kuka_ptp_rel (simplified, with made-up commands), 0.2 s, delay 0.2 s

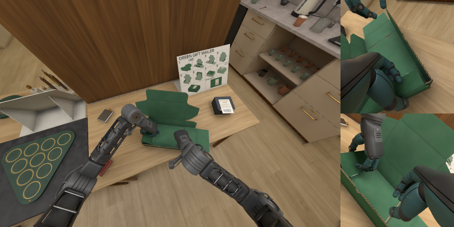R joints 12 23 -47 134 -1 -92 41, 397 -44 911, 7 2 -100, 97 22 8, 22, tips 15 28 124, 21 65 125, 4 65 126, -12 66 121. L joints 27 24 -33 101 51 -98 -52, 467 134 844, 2 31 -95, 4 95 31, 40, tips 18 -17 125, 24 -64 123, 6 -80 125, -10 -41 62. Torso joints 358. Base. Head 0 60. Camera 227 -1 1505, 50 0 -87, 0 -100 0

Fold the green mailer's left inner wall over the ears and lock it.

R: PTP_REL {A1 -0.48, A2 -5.54, A3 -4.19, A4 -4.85, A5 -8.45, A6 -2.94, A7 6.15}
R: GRIP(22.1)
L: GRIP(25.1)
